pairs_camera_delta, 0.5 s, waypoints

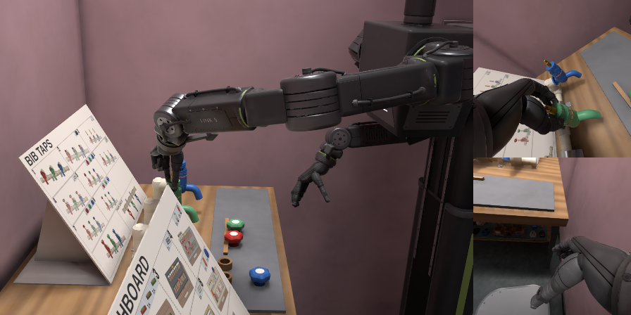R 216 128 1452, 6 97 -23, -89 16 43, 81, tips 13 -10 103, 18 89 104, 3 90 105, -11 90 102, -24 88 86. L -145 54 1133, -2 95 30, 33 30 -90, 24, tips 12 -20 104, 21 -56 105, 6 -56 105, -8 -34 48, -18 -34 44. Camera 570, 3 -94 -33

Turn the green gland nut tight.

R: position x=-1 y=+0 z=+0 | L: position x=+1 y=+0 z=+0 rotation rx=+0.7 ry=+32.4 rz=+10.8 grip=-14 thumb thumb_x=+0 thumb_y=-4 thumb_z=+0 index index_x=-1 index_y=+2 index_z=+0 middle middle_x=+0 middle_y=+2 middle_z=+0 ring ring_x=+0 ring_y=-1 ring_z=-1 little little_x=+0 little_y=-1 little_z=-1
